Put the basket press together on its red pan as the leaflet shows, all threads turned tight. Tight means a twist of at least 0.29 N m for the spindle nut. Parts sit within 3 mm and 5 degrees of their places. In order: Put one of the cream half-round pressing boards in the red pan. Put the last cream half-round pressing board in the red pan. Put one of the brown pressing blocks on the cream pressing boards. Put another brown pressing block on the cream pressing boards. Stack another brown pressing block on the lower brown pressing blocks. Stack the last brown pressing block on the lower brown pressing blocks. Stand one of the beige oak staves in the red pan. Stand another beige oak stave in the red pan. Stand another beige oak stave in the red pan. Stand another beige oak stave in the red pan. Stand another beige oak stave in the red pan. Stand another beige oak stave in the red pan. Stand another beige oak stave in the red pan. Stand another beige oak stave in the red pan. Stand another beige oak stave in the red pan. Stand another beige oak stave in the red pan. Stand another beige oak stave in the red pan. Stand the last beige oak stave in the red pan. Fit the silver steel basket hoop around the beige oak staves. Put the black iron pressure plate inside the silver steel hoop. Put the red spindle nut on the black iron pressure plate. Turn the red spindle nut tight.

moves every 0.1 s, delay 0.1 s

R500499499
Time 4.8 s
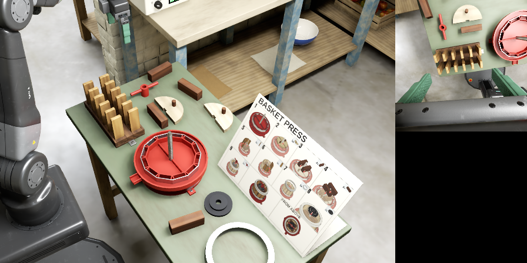C548 R434705539500600500550500414110e389630459

B504503504
B515510515
B526518525
B529521529
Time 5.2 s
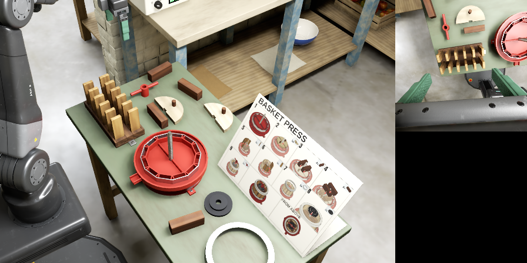C548 R432704547500600500554500416110e390630467

B523517523
B511508511
hold
hold
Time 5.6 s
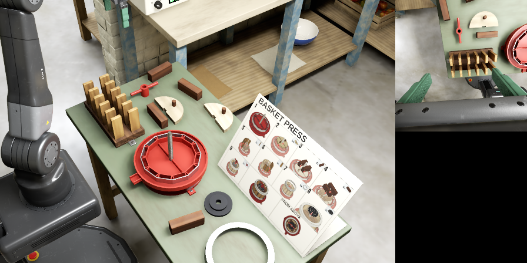C548 R430705558500600500557499418110e391630475

hold
hold
hold
hold
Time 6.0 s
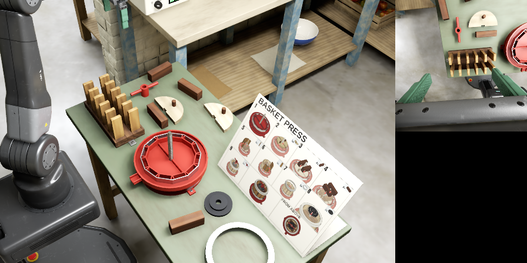C548 R430705557500600500557500418110e391630475

hold
R507505497500500500460
R516513496500500500460
R526521495500500500460
R533527494500501500460
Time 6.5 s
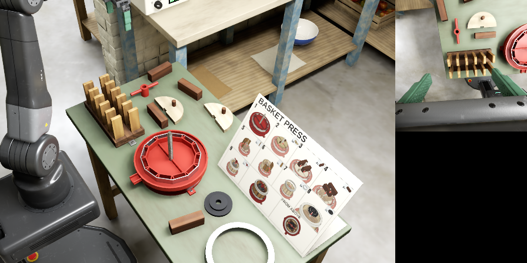C548 R434709557500600500557500418089e394631477

R540534493500501500466
R544537492
R545539491501501500500
R542541492
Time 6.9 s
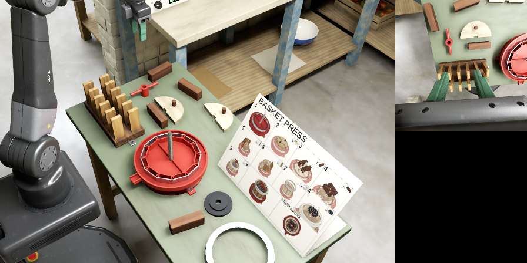C548 R452724554500600499556500417044e403635483

R537545493
R531549494
R525553494
R520555495500501499500
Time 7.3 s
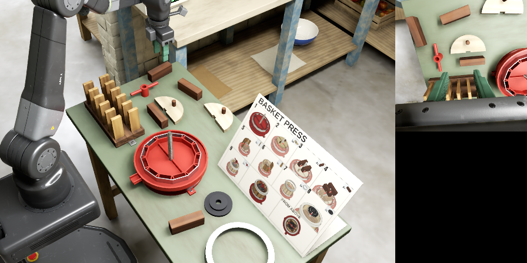C548 R468745551499600500556500417044e414643492

R515557496
R511557497
R507554498
R504550499
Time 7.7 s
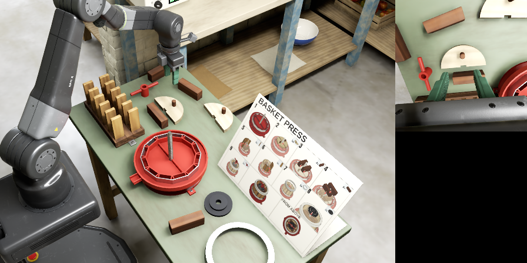C548 R474770550500600500555500417044e423654502

R502539499
R500526499
R499512498
hold
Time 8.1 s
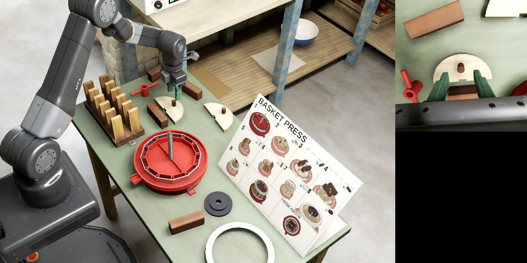C548 R475785550500600500555500417044e427661507

R500499499
hold
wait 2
R500498499
hold
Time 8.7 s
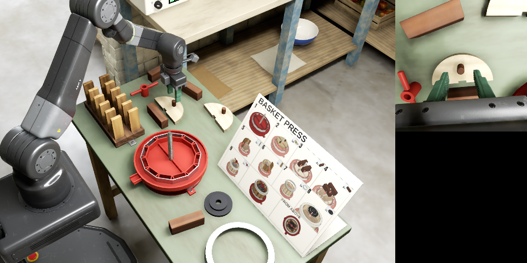C548 R475786550500600500555500417044e427660507

hold
R499499499
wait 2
R499504499
R499510498
R499516499
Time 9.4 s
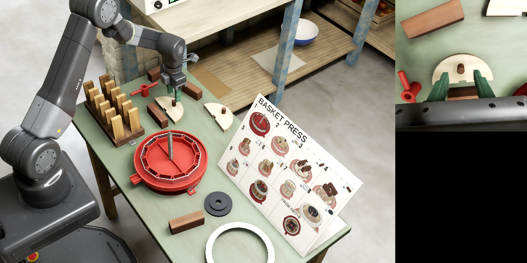C548 R475787550500600500555500417044e427661507

R499519499
R499517499
R499511499
R499506499
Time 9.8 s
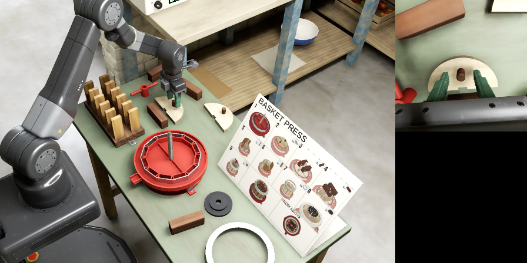C548 R475794550500600500555500417044e429666510

hold
R500499499
R500498499500500500460
R500499499500500500460
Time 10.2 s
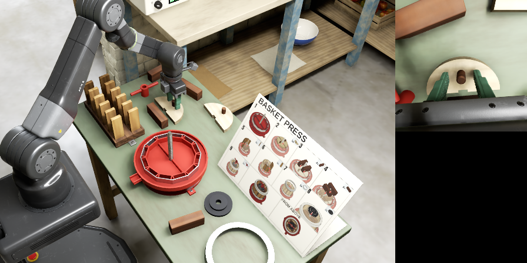C548 R474796550500600500555500417044e429666511

R500499499501500500460
hold
R500499499500500500468
hold
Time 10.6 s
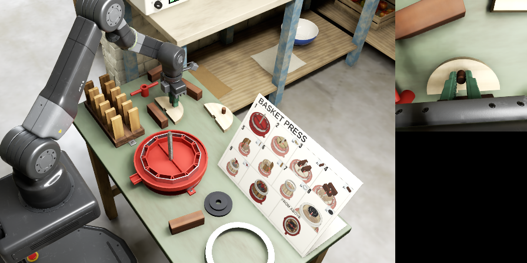C548 R475795550500600500555500417015e429666510

hold
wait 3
R500490499
R500479498
R500466493
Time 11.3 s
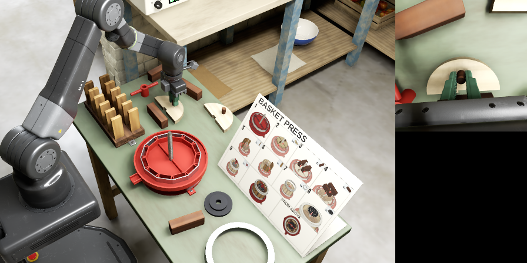C548 R475791550500600500555500417015e428663509

R502459485
R505460470
R508466456500499500500
R509476445
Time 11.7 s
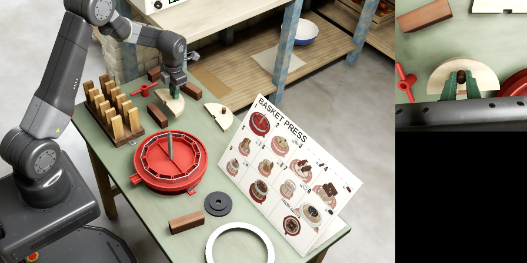C548 R477775538500600500556500417015e425651496

R510486441
R511494440
R511497440499499500500
R510498440
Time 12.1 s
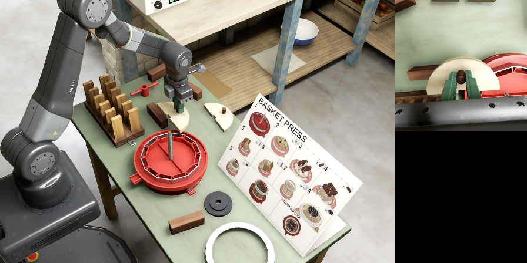C548 R481772512500600500556500417015e427644482

R510498442
R509500448
R507503457500499500500
R504506471
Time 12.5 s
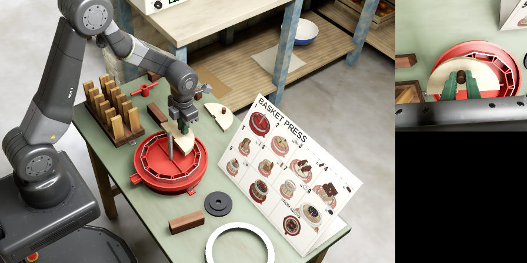C548 R485772490500600500557501418015e431641472

R503506483
R501504492
hold
hold
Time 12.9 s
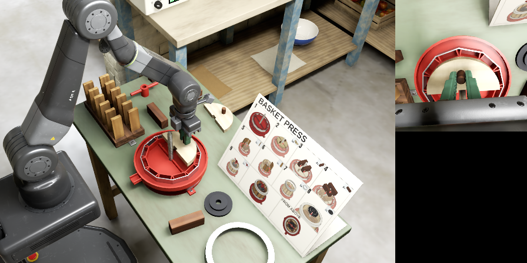C548 R486774485500600500557500418015e433641470

hold
hold
hold
R499500501
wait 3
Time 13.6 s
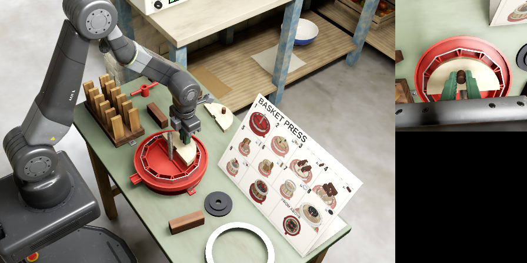C548 R486774486500600500557500418015e433642471

R497500498
R495501497
R494502497
R495503497
R497505498
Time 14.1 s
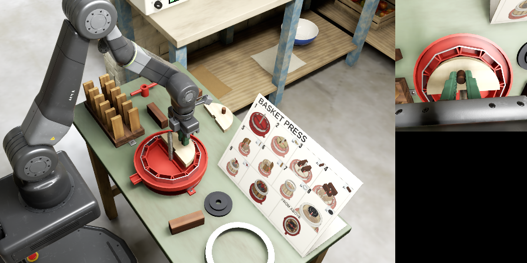C548 R485775485500600500557500418015e432641471

R499506499
R499507499
R499508499
R499509500
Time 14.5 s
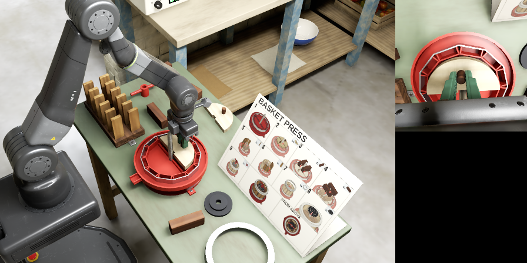C548 R484779484500600500557500418015e435643472

R499509500
R499508500
R499506500500500500515
hold
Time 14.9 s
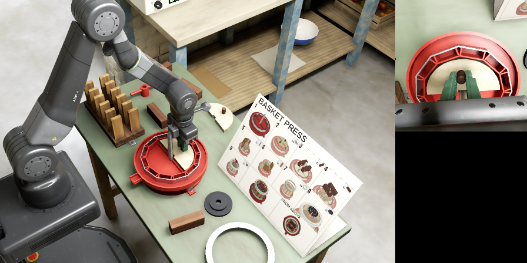C548 R484783484500600500557500418015e437645474

hold
hold
hold
R500500499
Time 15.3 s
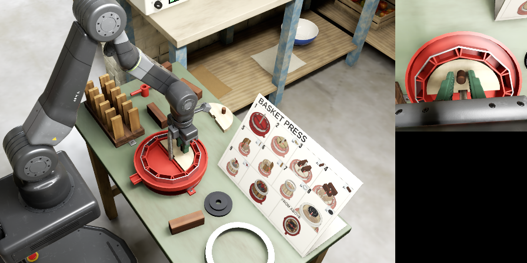C548 R484783485500600500557500418030e437645474

hold
hold
hold
R499490500500500500514
R499479501
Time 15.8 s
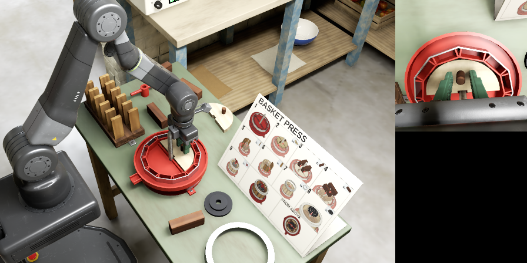C548 R484783484499600500557500418030e436645473

R503469506
R509465515500499499500
R519473529500498500500
R527486542500497500500
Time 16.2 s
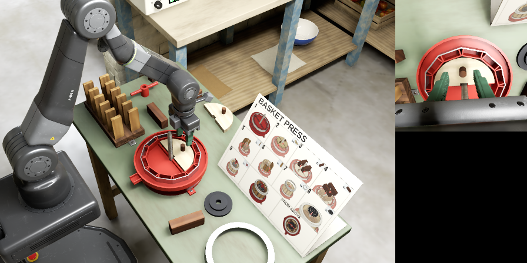C548 R487770489500600500558500419044e431641472

R532501547500497500500
R532510548500496500500
R532515547500496500500
R532517547500496499500
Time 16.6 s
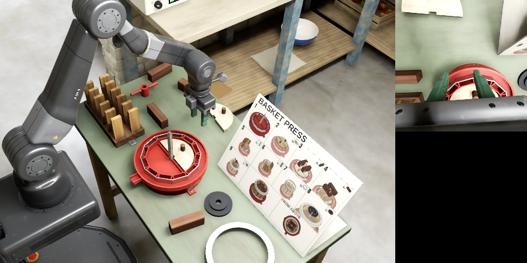C548 R501771510500600500563500422044e440652484

R531518546500497499500
R530518546501497500500
R528518542501497500500
R525518536501497499500
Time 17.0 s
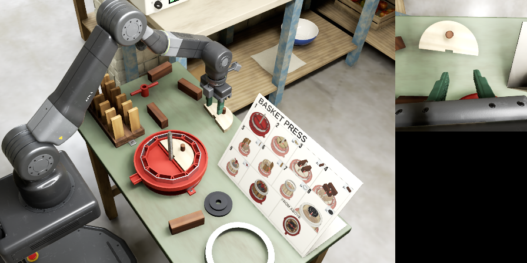C548 R515779530500600499566500425044e449669496

R518516526
R511512516500499499500
R504506507500499500500
R501502501
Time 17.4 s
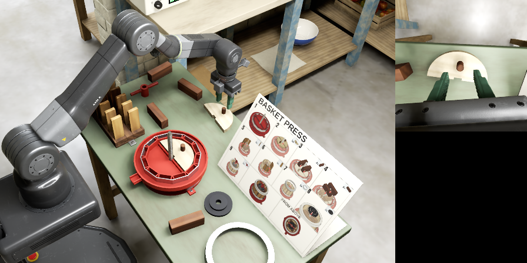C548 R522786540500600499568499427044e453679501

hold
hold
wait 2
R499498499
hold
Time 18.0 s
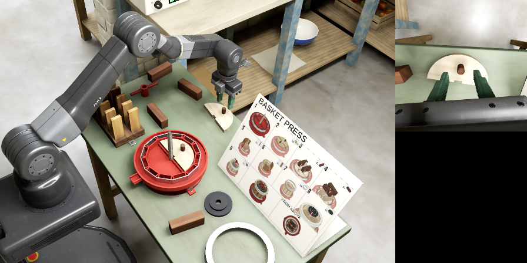C548 R523786540500600499568500427044e453679501

hold
hold
R499505499
R498510499501500500500
R498516499
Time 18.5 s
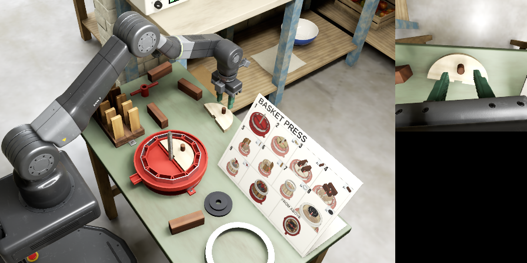C548 R522787540500600499568500427044e453680501

R499518499
R500517499
R500512499
R499505499
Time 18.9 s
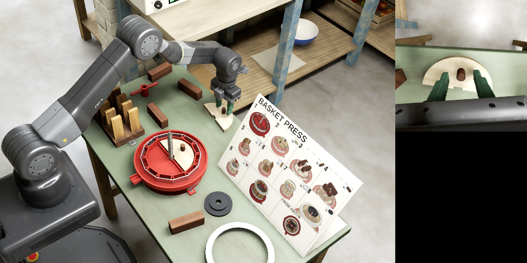C548 R522795540500600500568500427044e455684503

R499501499
hold
R500499500500500500460
R499499500500500500460
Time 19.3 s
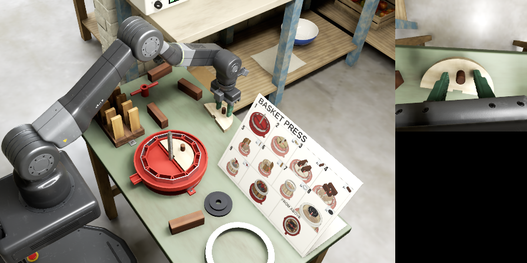C548 R522796540500600500568500427044e455684503

R499499499500500500460
hold
R500499499500500500461
hold
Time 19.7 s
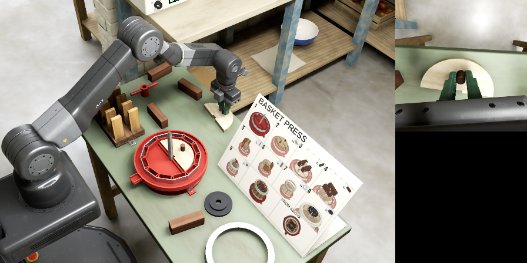C548 R522796540500600500568500427015e455684503

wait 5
R499490499
R497480497500503500500
R489471488500513499500
R481468479500524500500
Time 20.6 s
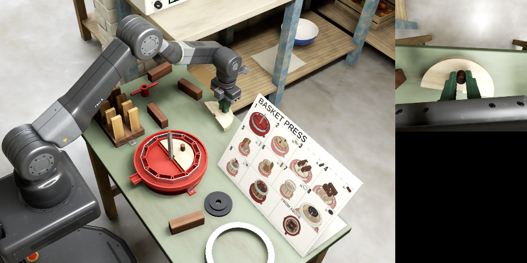C548 R521790539500600500565500424015e453678500

R476467472500531500500
R474469469500534500500
R473471469500535501500
R473472469500535501500
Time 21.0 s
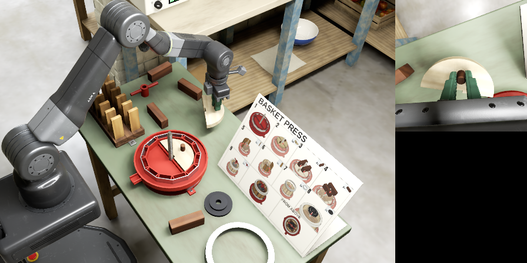C548 R511777527501600500524500403015e444660491

R473473469500536500500
R472472469500536500500
R472472470500535501500
R473473469500535501500
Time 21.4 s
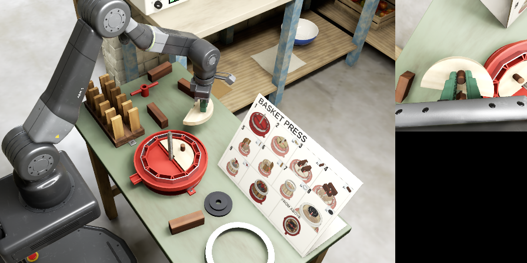C548 R499765514501600501470501405015e433646480

R473474469500536501500
R473473469500536500500
R473473469499535500500
R473473469499535501500
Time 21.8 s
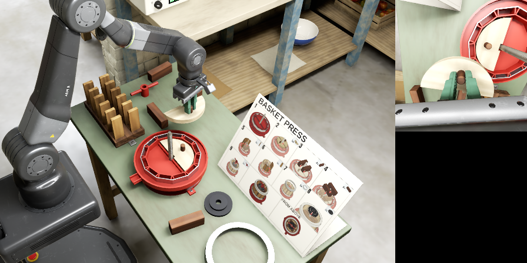C548 R488754500501600501425501433015e420635469

R473473470500536501500
R473473470500536500500
R473473469500535500500
R473474469500535500500
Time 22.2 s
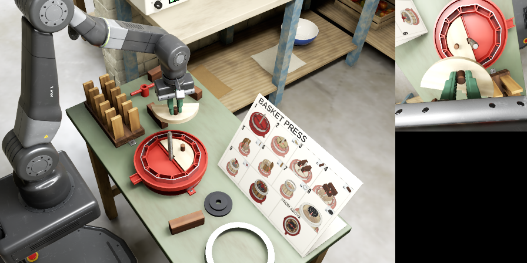C548 R476742487501600500402501481015e406627456

R473477469500536501500
R474482470500536501500
R476493472500535500500
R479507474499534500500
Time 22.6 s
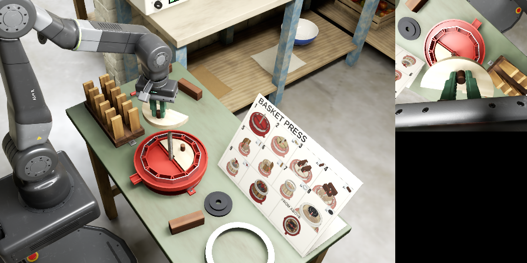C548 R465734474500600501406500535015e391624445

R487530482499526500500
R496550492500516500500
R503559500500508500500
R506558504
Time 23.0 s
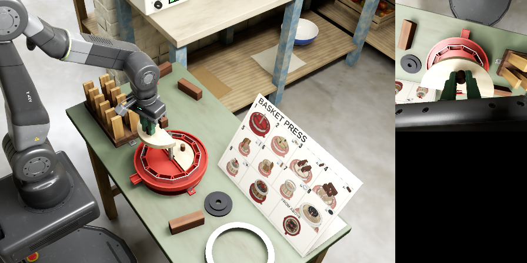C548 R460749468500600500423500564015e401626450

R506551504
R505542503
R503530502
R502520502
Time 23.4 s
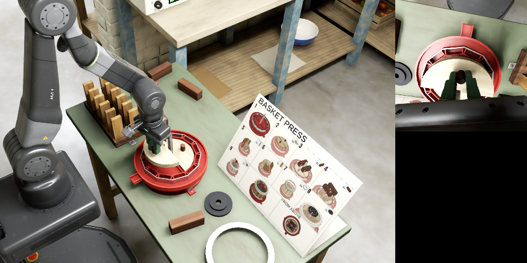C548 R463771469500600500424500564015e418632461

R500509501
R499502500
hold
hold
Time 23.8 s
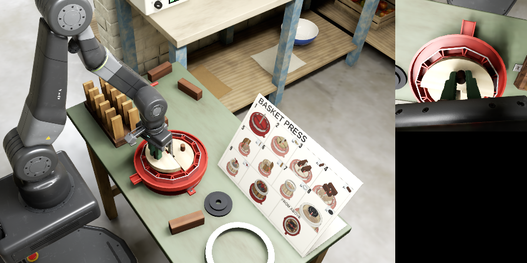C548 R463774470501600500423500564015e421634463

R502500501
R503502502
R503504502
R502504502
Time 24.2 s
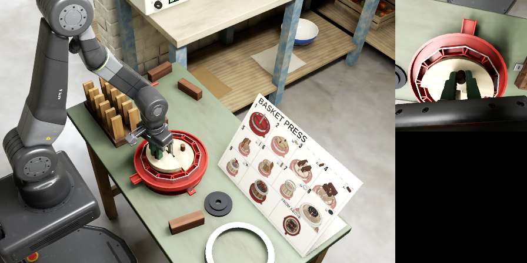C548 R464775470500600500423500564015e422634464

R501505501501500500500
R500506500
R499507499
R499508499
